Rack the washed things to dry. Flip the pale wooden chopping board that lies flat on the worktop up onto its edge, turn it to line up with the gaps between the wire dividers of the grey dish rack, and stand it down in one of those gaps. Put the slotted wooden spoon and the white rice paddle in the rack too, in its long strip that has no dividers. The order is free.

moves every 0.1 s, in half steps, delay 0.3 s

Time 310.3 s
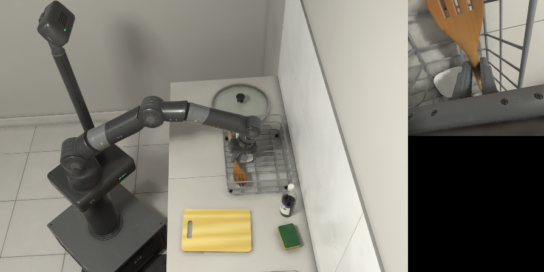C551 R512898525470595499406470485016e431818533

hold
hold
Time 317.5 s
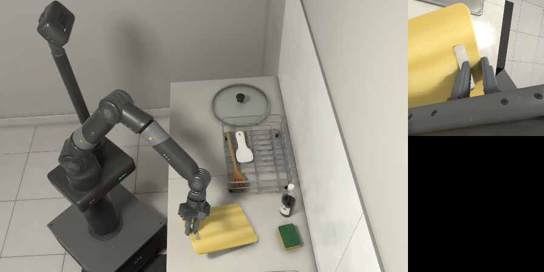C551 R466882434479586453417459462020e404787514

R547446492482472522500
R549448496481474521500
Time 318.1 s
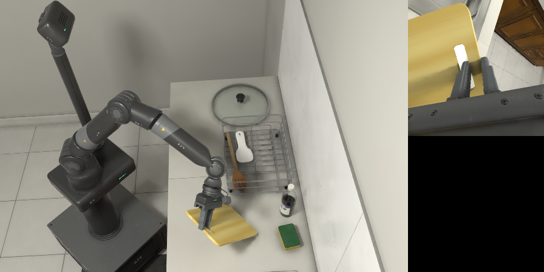C551 R481863430476567430449430450020e412793519

R552460524476476517500
R553460530475476516500
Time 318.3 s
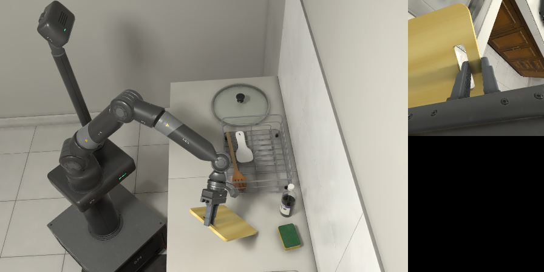C551 R485859431478561424457424451020e412793520

R554464535472476516500
R556468542472478516500
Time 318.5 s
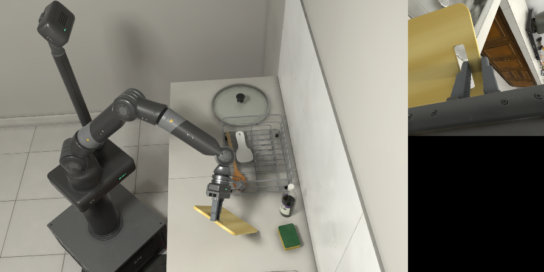C551 R492853433482550415469416456020e415796525

R554468548472480513500
R554466554470480512500
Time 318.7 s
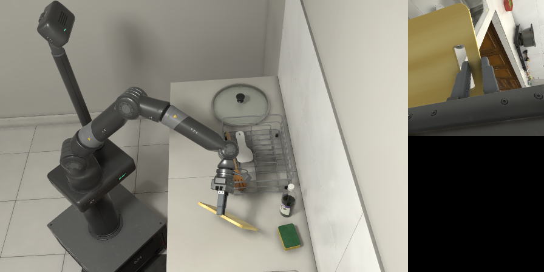C551 R496850436486543411476411461020e416796527

R553462558469480513500
R551456561470480512500
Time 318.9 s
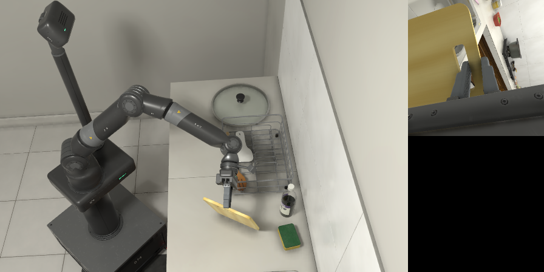C551 R504846442493530405486405471020e418800534

R546446565474482507500
R538432564481484505500
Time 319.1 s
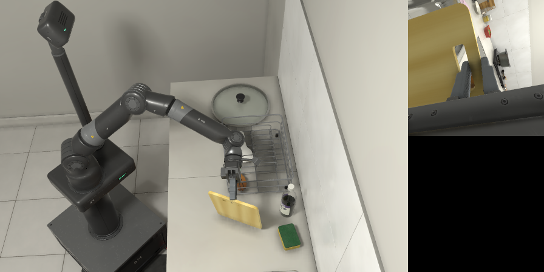C551 R508843446497521402491403479020e419801536

R531418561489486504500
R523408557494488501500
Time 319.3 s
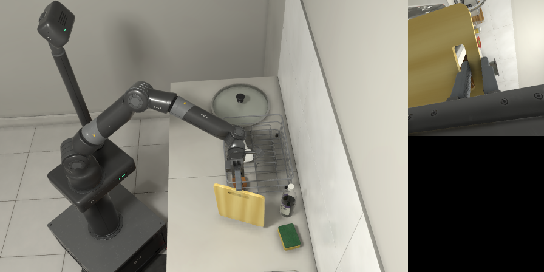C551 R514838453504510401497401490020e420803541

R522406559498488499500
R521416563498488499500
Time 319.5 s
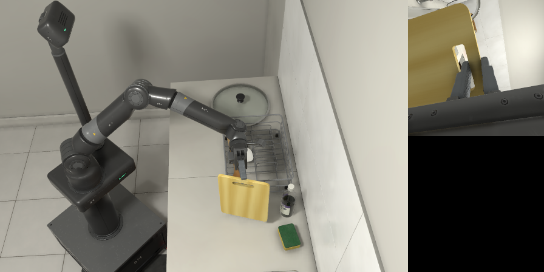C551 R519829462511501401500400499020e417802546

R525432571498486499500
R532458585498486499500
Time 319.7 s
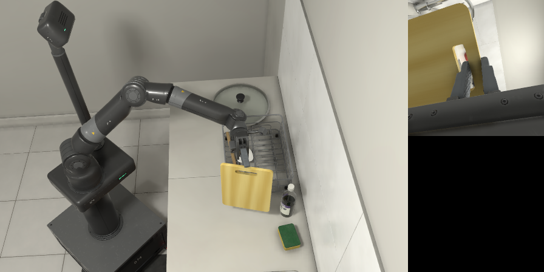C551 R522819468515500401500400500020e415799547

R536480596500488500500
R539498605500488500500
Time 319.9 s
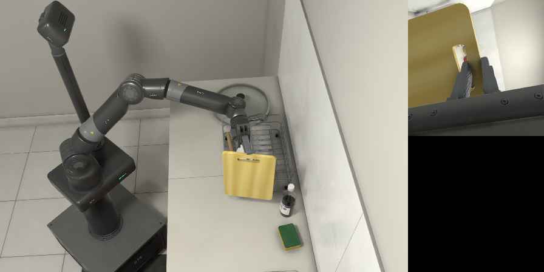C551 R523812474518501402500400499020e413798547

R539502605498488499500
R539502605498488499500
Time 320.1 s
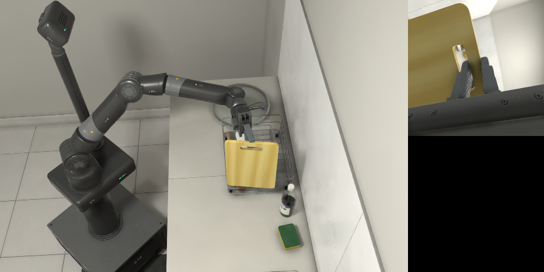C551 R527807483523500403500400500020e412798550

R536502598500488500500
R529500579498490499500
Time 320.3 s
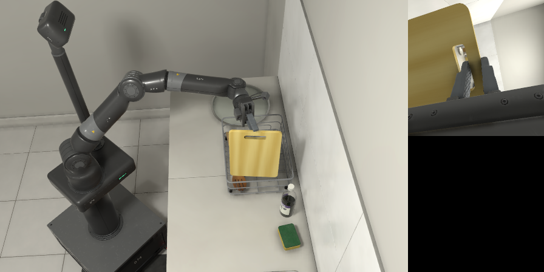C551 R531807494528501404500400499020e413800553

R519500553498492499500
R512502527
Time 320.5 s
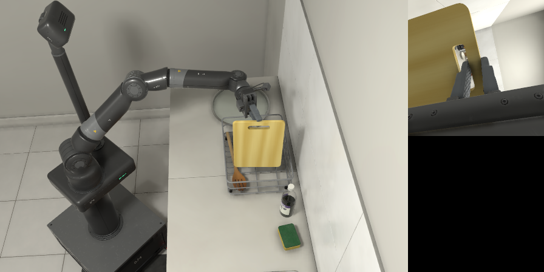C551 R536807509533501405500400499020e416805558

hold
R501500498
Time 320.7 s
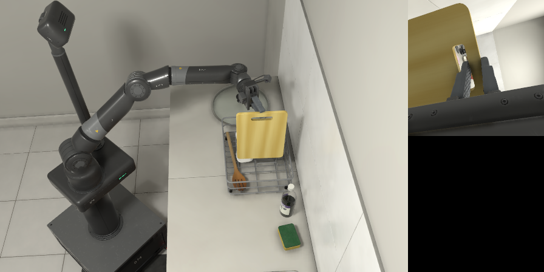C551 R538807516535501406500400499020e417806559

hold
hold
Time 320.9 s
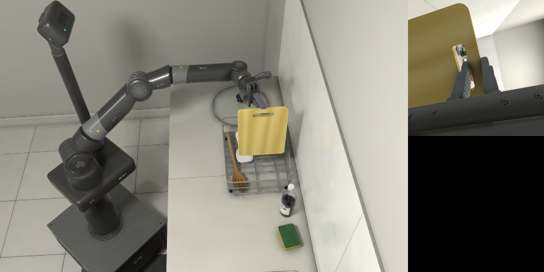C551 R540807520537500407500400500020e418808560

R503508497
R505518497500498500500
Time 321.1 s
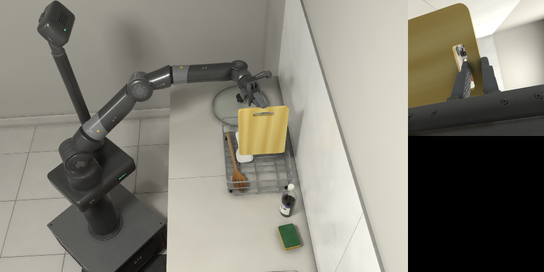C551 R540807520537500407500400500020e418808560

R511536496
R514548496500498503500
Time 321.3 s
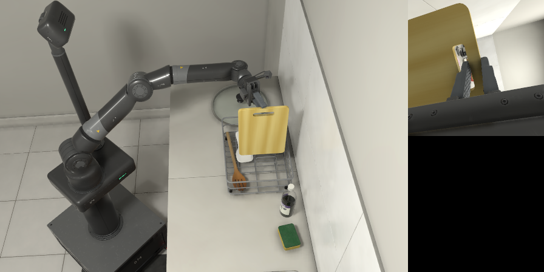C551 R540808520537500407500400500020e418809560

R515560497500498503500
R508562499
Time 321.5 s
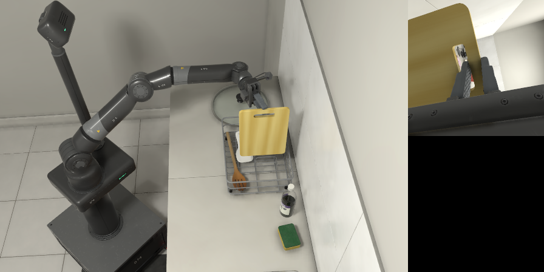C551 R541811519538500408500400499020e418809560

R504566508494500501500
R500562516492500501500
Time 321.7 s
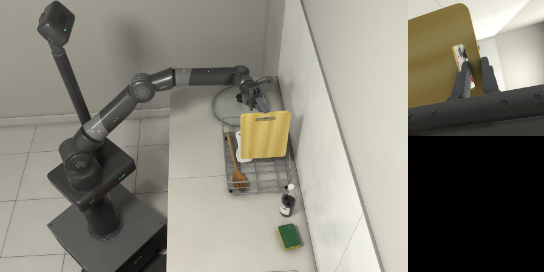C551 R543817519539501408501400499020e420811561

R500558523489500501500
R500552523487500500500
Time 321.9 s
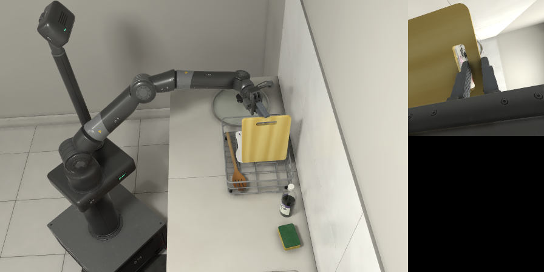C551 R543823520539501408501400500020e420812562

R498544522490500500500
R499532514493500499500
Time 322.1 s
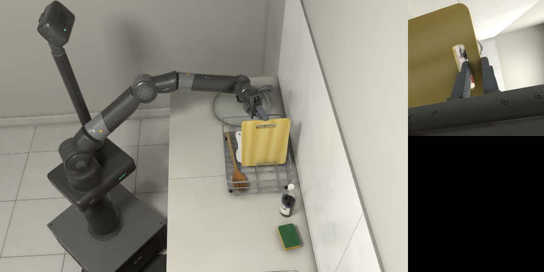C551 R543831523539496408501400504020e421817565

R498520506
R499512502497500500500
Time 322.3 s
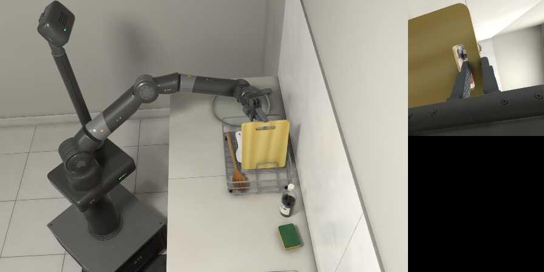C551 R543836526539493408501400509020e422820568

R498502499
hold
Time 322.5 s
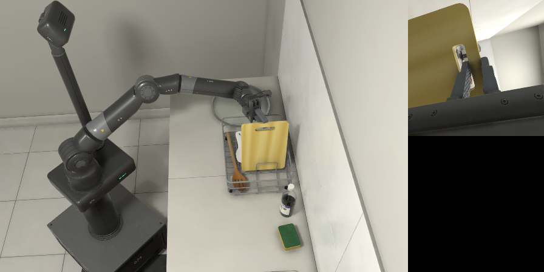C551 R543838527539491408501401510020e422820569

R500500497
hold
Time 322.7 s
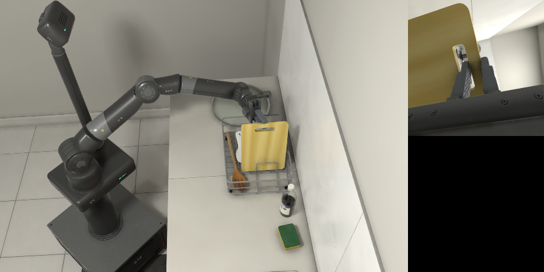C551 R543839527539491408501401510020e422821569

R500500497500500500510
hold
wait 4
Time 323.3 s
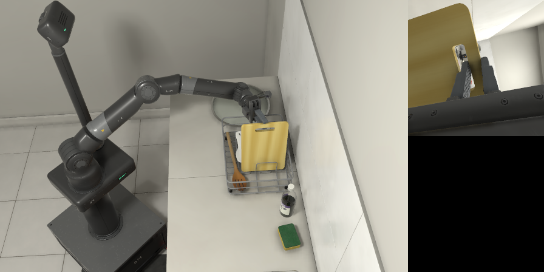C551 R543839527539491408502401510020e422821569

R498504499
R494504508
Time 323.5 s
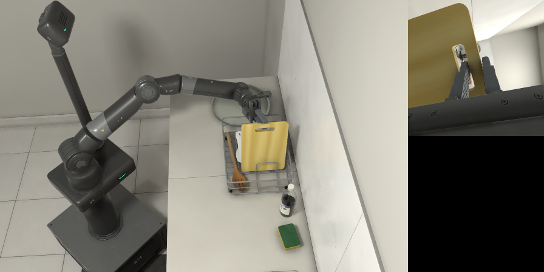C551 R543839527539491408501401511028e422821569

R488504521
R479504545
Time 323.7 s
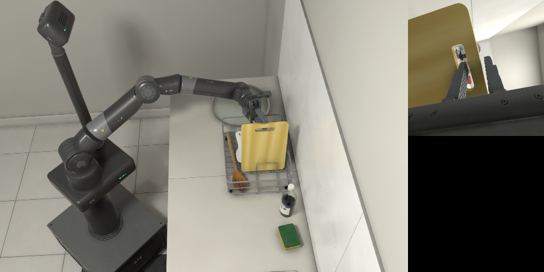C551 R543839527539491408501401511030e422821569

R472504564
R463500581
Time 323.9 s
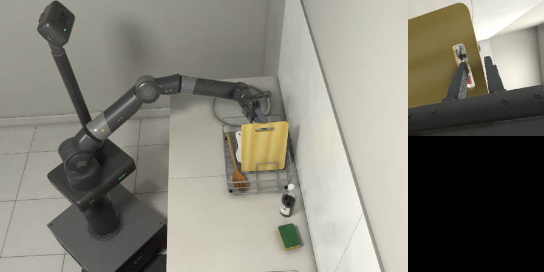C551 R542839529539491408501401511030e421821571

R462498582
R469500567
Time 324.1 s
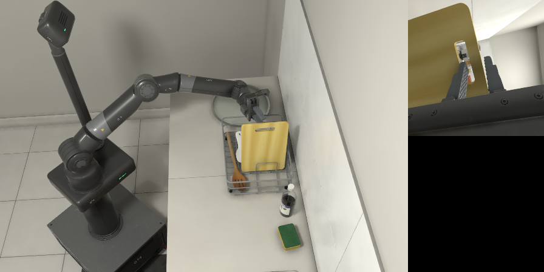C551 R541839532539491408501401511030e420821572

R481500543
R489500520
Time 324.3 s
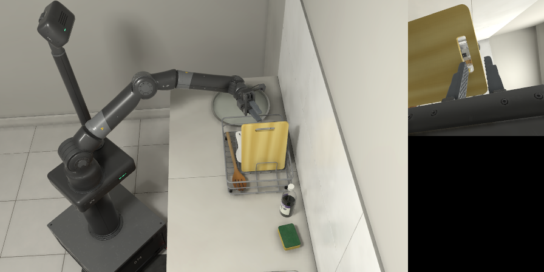C551 R536839544539491409501401511030e416820578

hold
hold
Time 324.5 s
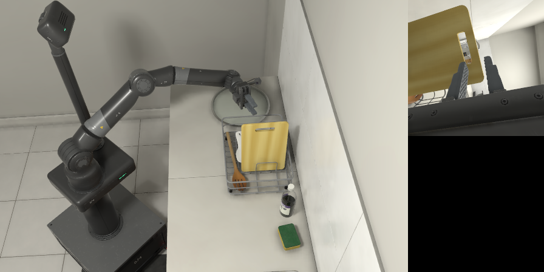C551 R534839549539491409501401511030e415820579

hold
hold
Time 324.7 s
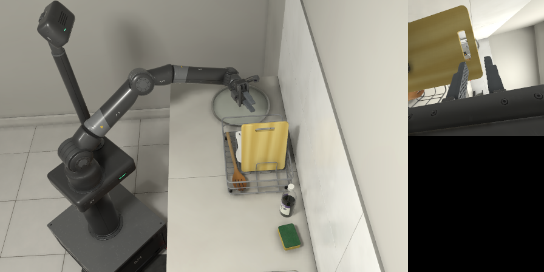C551 R532839552539491408501401511030e414820580

hold
hold
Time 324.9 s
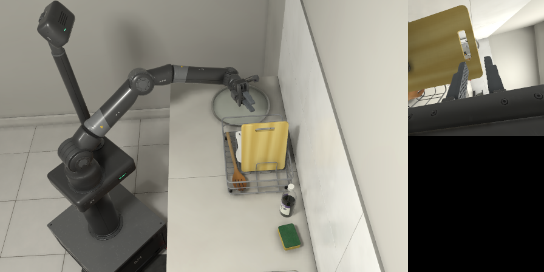C551 R532839552539491408501401511030e414820580

hold
hold
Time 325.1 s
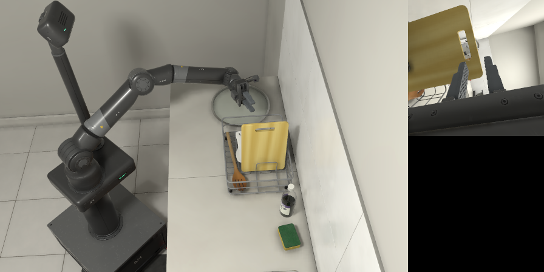C551 R532839552539491408501401511030e414820580

hold
hold
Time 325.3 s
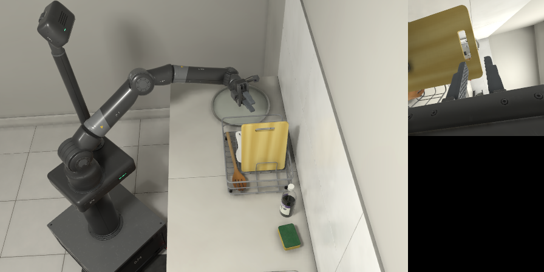C551 R532839552539491408501401511030e414820580

hold
hold
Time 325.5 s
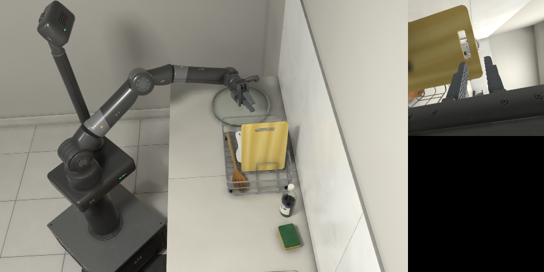C551 R532839552539491408501401511030e414820580

done
